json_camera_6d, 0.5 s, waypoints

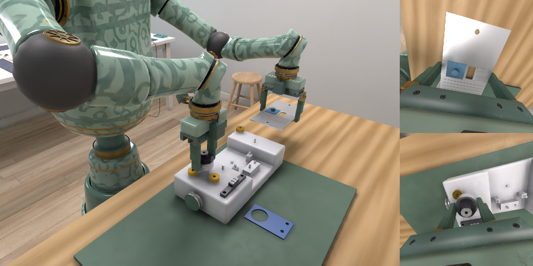R 9 64 661, -1 86 50, 63 -38 68, 47. L 255 -66 891, -1 86 51, 78 32 -54, 106. Base. Camera 513, 0 -86 -51
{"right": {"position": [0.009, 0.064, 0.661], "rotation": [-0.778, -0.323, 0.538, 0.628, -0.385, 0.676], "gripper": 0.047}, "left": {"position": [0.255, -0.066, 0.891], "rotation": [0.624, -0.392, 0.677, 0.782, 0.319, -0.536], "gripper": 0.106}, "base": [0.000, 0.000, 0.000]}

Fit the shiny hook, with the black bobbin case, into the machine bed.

{"right": {"position": [0.086, 0.029, 0.744], "rotation": [-0.779, -0.321, 0.539, 0.628, -0.391, 0.673], "gripper": 0.035}, "left": {"position": [0.254, -0.066, 0.891], "rotation": [0.624, -0.391, 0.677, 0.782, 0.318, -0.536], "gripper": 0.095}, "base": [0.000, 0.000, 0.000]}
